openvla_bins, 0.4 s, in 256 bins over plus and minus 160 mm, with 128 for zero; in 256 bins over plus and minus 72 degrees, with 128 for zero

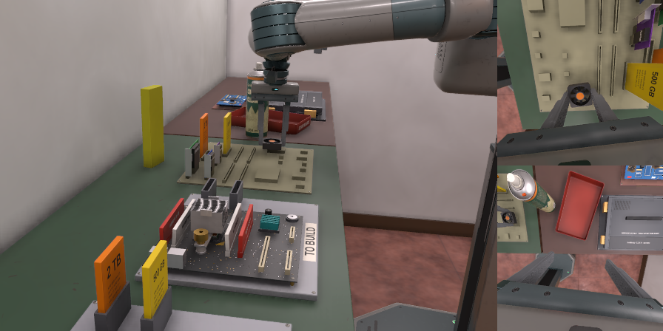R 242 -394 1593, -3 95 33, 27 -30 91, 128. L 67 -71 1359, -4 94 33, -100 -5 2, 53. Base. Camera 411, 3 -94 -33

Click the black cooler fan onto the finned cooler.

128 128 128 128 128 128 255 119 125 86 127 129 128 85 128 128 128
